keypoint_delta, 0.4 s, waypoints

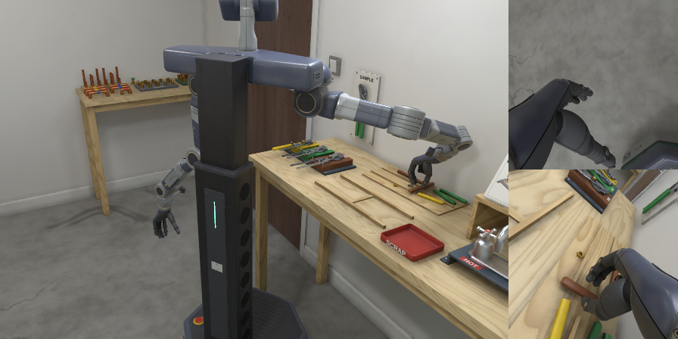R 608 716 1477, 0 100 0, -51 0 86, 24, tips 15 27 124, 23 67 125, 6 66 125, -10 40 66, -21 39 59. L -383 1116 1761, 36 88 -32, 67 -48 -57, 96, tips 15 12 123, 21 -106 124, 4 -106 125, -13 -107 122, -28 -104 102. Base. Camera 1612, 0 41 91, 100 0 0

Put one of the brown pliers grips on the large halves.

R500516500498500503502500495t500500500i500500501m500500500r500500500l500500500 L500500500 B500500500
